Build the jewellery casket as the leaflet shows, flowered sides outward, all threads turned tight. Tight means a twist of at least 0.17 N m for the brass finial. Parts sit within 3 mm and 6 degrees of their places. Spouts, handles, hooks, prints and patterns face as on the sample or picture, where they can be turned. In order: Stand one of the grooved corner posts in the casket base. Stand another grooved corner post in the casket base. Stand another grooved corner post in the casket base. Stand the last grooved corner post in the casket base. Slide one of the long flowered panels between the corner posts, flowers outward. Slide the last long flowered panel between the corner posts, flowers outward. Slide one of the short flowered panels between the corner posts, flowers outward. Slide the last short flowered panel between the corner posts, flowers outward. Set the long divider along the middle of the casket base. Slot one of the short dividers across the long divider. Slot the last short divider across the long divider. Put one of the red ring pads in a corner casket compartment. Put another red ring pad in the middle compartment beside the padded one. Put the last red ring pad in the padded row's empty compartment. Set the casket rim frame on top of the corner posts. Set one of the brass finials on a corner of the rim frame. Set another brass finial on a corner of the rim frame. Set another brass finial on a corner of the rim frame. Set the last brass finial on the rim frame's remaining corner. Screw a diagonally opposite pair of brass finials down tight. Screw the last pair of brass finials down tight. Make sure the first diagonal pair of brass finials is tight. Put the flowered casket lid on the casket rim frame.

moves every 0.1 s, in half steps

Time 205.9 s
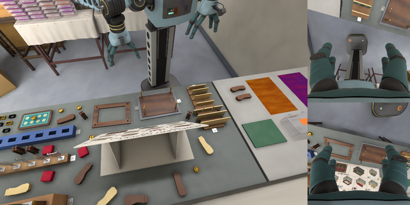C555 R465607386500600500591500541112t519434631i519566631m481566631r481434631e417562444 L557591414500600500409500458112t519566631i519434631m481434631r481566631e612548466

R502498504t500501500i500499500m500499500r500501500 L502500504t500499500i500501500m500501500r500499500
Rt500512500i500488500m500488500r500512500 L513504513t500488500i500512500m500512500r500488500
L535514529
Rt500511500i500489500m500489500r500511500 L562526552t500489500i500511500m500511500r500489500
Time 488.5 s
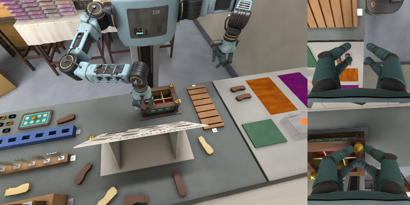C555 R488648350501600510401503486019t518482631i519518631m481506627r481492628e415605368 L587627401500600499483501599032t519524631i519475632m481477631r481524631e615582472

hold
R498500501500504500500t500506498i500490497
R498500501500506500500t500502499i500497499m500499500r500501500
R496498502500502500500t500499500i500501500m500501500r500499500
R496494502500498500500t500497500i500503500m500503500r500497500
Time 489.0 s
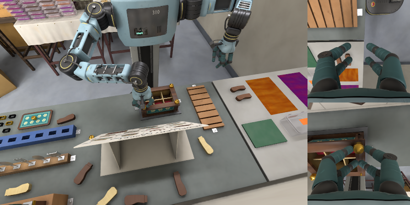C555 R488648350501600510401503488022t518481631i519519631m481506627r481492628e415606368 L587627401500600499483501599032t519524631i519475632m481477631r481524631e615582472

R496478502496496500500t500495500i500505500m500505500r500495500
R498460501494498501500t500494500i500506500m500512502r500489502
R499452503487498502500t500497500i500503500m500513503r500489503
R500454504483500502500m500511503r500490502e500474491
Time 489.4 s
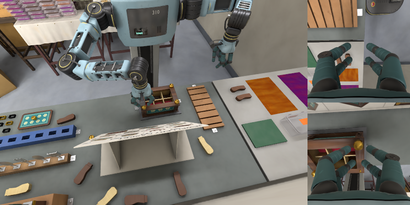C555 R487643350501600506401502486033t518475631i519524631m481516629r481483629e415603367 L587627401500600500483500599032t519524631i519475632m481477631r481524631e615582472

R497470504485500501500m500507502r500494502
R496484502m500504501r500496501
Rm500503501
R498498501
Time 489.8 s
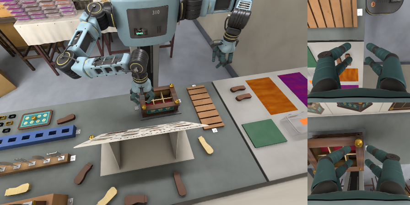C555 R487639350500600500401500486032t518475631i519524631m481523631r481477631e414601366 L587627401500600499483501599032t519524631i519475632m481477631r481524631e615582472

hold
hold
R488474499500494500500t500498500i500502500m500503500r500497500e492480497
R474452497500486500500e480458496
R439446490500466500500m500502500e452452506
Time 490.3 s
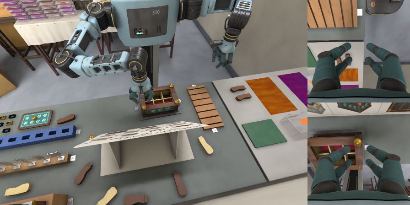C555 R486636350500600500402500483035t518474631i519525631m481525631r481475631e413598366 L587627401500600500483500599032t519524631i519475632m481477631r481524631e615582472

R405456485499448503500e421450522
R375474478499430503500e395456541
R356488476501420502500e388466558
R348500474501414502500e392476570
